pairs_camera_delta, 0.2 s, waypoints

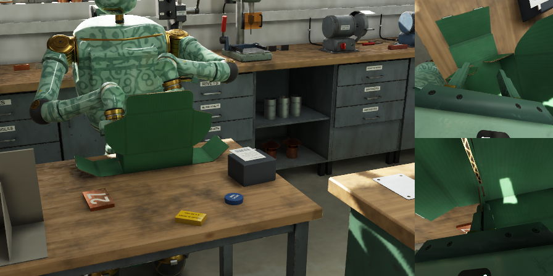R -294 57 1680, 16 98 -7, 94 -13 32, 2. L -87 -58 1782, 28 96 9, -23 16 -96, 61. Base. Camera 644, -2 -95 -32

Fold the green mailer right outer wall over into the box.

R: position x=-3 y=+4 z=+10 rotation rx=-9.6 ry=+1.3 rz=-3.4 grip=-2 | L: position x=-2 y=-5 z=+6 rotation rx=+2.9 ry=-13.7 rz=+2.7 grip=+3 | base forward=+0 left=+0 turn_left=+0.0
